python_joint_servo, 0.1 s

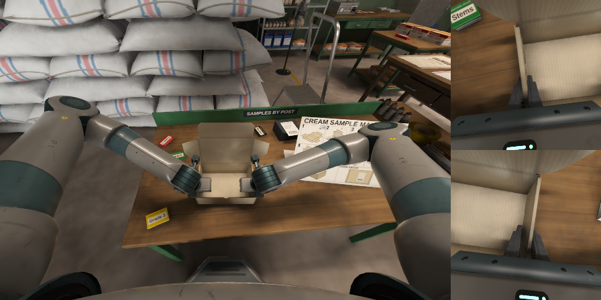R joints 75 32 -112 132 40 -83 108, 463 -117 23, 34 1 -94, 2 -100 0, 21. L joints 85 26 -125 132 42 -76 120, 461 118 21, 34 1 -94, 2 -100 0, 9. Torso joints 751. Base. Head 0 49. Camera 134 0 673, 66 0 -75, 0 -100 0
right.servo_j([1.314, 0.553, -1.961, 2.306, 0.698, -1.451, 1.893])
right.gripper.move(0.021)
left.servo_j([1.489, 0.460, -2.181, 2.303, 0.724, -1.323, 2.102])
left.gripper.move(0.009)
torso.move(0.751)
base.move(0.000, 0.000, 0.000)
head.move(0.001, 0.852)

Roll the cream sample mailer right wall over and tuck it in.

right.servo_j([1.315, 0.557, -1.964, 2.307, 0.700, -1.454, 1.888])
right.gripper.move(0.020)
left.servo_j([1.488, 0.462, -2.181, 2.304, 0.723, -1.328, 2.108])
left.gripper.move(0.007)
head.move(-0.001, 0.850)
